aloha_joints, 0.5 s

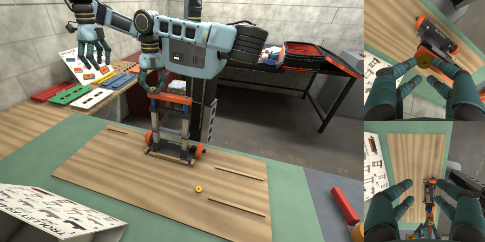R joints 120 43 -96 94 113 -103 -141, 464 -188 440, -2 0 -100, -97 -22 1, 40, tips 18 -28 131, 19 28 131, -19 28 131, -19 -28 131. L joints 104 21 -86 103 -78 98 -140, 405 19 365, 5 5 -100, -74 68 0, 23, tips 18 19 131, 19 -20 131, -19 -12 130, -19 13 129. Torso joints 810. Base. Camera 876 408 652, -71 -39 -58, -50 87 3
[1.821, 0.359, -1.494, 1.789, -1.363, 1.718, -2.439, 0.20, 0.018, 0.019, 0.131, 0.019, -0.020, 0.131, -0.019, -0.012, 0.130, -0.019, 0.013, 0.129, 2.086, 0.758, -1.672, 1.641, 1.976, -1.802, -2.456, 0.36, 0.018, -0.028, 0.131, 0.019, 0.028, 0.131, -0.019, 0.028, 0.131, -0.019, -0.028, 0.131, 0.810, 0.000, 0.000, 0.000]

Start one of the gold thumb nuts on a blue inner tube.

[1.799, 0.359, -1.471, 1.792, -1.396, 1.716, -2.749, 0.06, 0.019, 0.009, 0.127, 0.019, -0.004, 0.125, -0.019, -0.004, 0.126, -0.019, 0.004, 0.126, 2.086, 0.758, -1.672, 1.642, 1.976, -1.802, -2.456, 0.36, 0.018, -0.028, 0.132, 0.019, 0.028, 0.131, -0.019, 0.029, 0.131, -0.019, -0.028, 0.131, 0.810, 0.000, 0.000, 0.000]
